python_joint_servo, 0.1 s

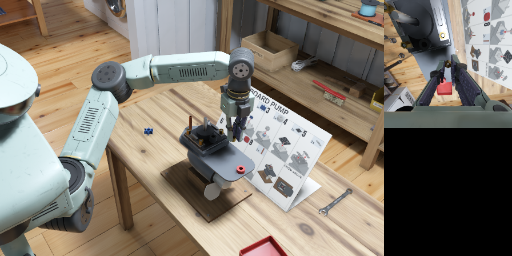R joints -44 114 82 86 66 100 -123, 755 -28 270, -1 0 -100, 97 -23 -1, 12. Torso joints 616. Base. Camera 112 -639 1008, 48 61 -63, 79 -61 0
arm.servo_j([-0.765, 1.986, 1.426, 1.499, 1.160, 1.739, -2.139])
arm.gripper.move(0.012)
torso.move(0.616)
base.move(0.000, 0.000, 0.000)

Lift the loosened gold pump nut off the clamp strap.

arm.servo_j([-0.703, 1.938, 1.431, 1.537, 1.205, 1.712, -1.931])
arm.gripper.move(0.007)
